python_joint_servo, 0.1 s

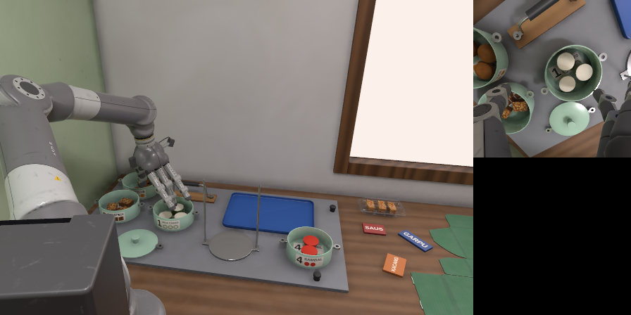R joints -35 61 -59 83 32 71 89, 725 -26 119, 6 -10 -99, -76 -65 2, 149, tips 0 -86 176, 30 125 157, 0 86 178, -30 123 158. Torso joints 736. Base. Camera -344 -183 777, 89 -9 -45, -9 -100 1
arm.servo_j([-0.611, 1.072, -1.030, 1.442, 0.552, 1.246, 1.549])
arm.gripper.move(0.149)
arm.move_thumb(0.000, -0.086, 0.176)
arm.move_index(0.030, 0.125, 0.157)
arm.move_middle(0.000, 0.086, 0.178)
arm.move_ring(-0.030, 0.123, 0.158)
torso.move(0.736)
base.move(0.000, 0.000, 0.000)

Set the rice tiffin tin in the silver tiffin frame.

arm.servo_j([-0.514, 1.077, -1.015, 1.444, 0.574, 1.325, 1.529])
arm.gripper.move(0.150)
arm.move_thumb(0.000, -0.087, 0.176)
arm.move_ring(-0.030, 0.125, 0.157)
